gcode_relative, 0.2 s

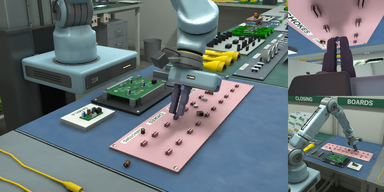R 573 -226 43, 0 -45 -89, 100 1 0, 6. Base. Camera 839 -766 319, -50 78 -38, 84 54 0

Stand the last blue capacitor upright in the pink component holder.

G91 G1 X-2.6 Y-12.0 Z2.1 A11.6 B-0.2 C-0.1 S0.3
